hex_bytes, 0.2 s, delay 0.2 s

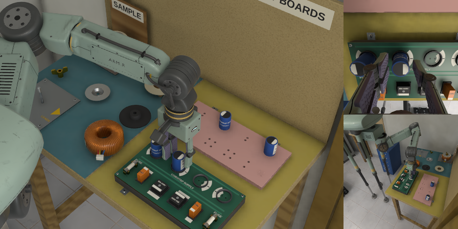R 16 934 781, 0 100 0, 77 0 -64, 43. Base. Camera 1008, 0 71 70, 100 0 0

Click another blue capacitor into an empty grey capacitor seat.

8307FB724800800800A49800800800
